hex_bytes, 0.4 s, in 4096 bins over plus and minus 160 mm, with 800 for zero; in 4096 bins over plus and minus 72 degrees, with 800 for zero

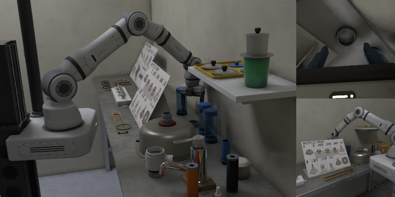R 190 564 1714, -1 100 -1, 87 1 -50, 83. Base. Camera 1450, -1 28 96, 100 5 0

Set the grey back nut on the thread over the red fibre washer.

8268108AF8008008003F1800800800
